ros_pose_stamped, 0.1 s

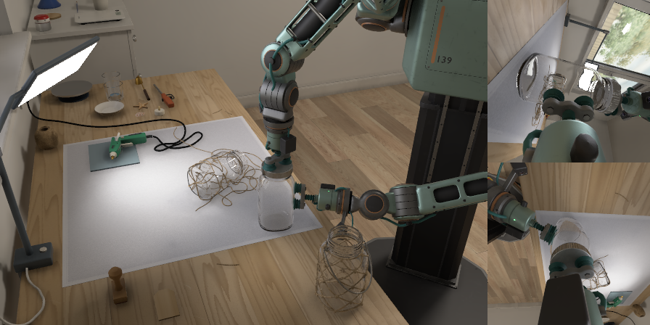R 445 -349 165, 1 0 -100, 89 -46 1, 0. L 431 -309 84, 25 -97 1, -1 1 100, 0. Camera 1340 39 777, -75 -40 -52, -46 89 -2
right_pose: {position: {x: 0.4452, y: -0.3492, z: 0.1648}, orientation: {x: 0.854, y: 0.520, z: 0.004, w: 0.004}}
right_gripper: {position: 0.0000}
left_pose: {position: {x: 0.4312, y: -0.3091, z: 0.0841}, orientation: {x: 0.697, y: 0.088, z: 0.092, w: 0.705}}
left_gripper: {position: 0.0000}

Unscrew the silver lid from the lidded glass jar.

right_pose: {position: {x: 0.4427, y: -0.3516, z: 0.1515}, orientation: {x: 0.759, y: 0.651, z: 0.003, w: -0.002}}
left_pose: {position: {x: 0.4360, y: -0.3155, z: 0.0833}, orientation: {x: 0.701, y: 0.084, z: 0.082, w: 0.703}}
